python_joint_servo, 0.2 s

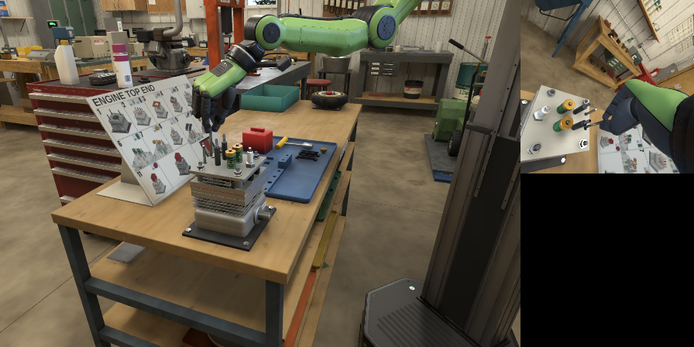R joints 42 1 53 -50 -21, 728 -176 1042, 15 -22 -96, 96 27 8, 0, tips 16 36 125, 16 54 126, 7 43 72, -10 41 64. Torso joints 923. Base. Camera 917 481 1240, -38 -83 -42, -91 42 -1
arm.servo_j([0.728, 0.011, 0.922, -0.881, -0.358])
arm.gripper.move(0.000)
arm.move_thumb(0.016, 0.036, 0.125)
arm.move_index(0.016, 0.054, 0.126)
arm.move_middle(0.007, 0.043, 0.072)
arm.move_ring(-0.010, 0.041, 0.064)
torso.move(0.923)
base.move(0.000, 0.000, 0.000)

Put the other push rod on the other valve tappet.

arm.servo_j([0.729, 0.013, 0.897, -0.857, -0.358])
arm.move_thumb(0.016, 0.039, 0.124)
arm.move_index(0.017, 0.051, 0.125)
arm.move_middle(0.007, 0.043, 0.071)
arm.move_ring(-0.010, 0.041, 0.063)
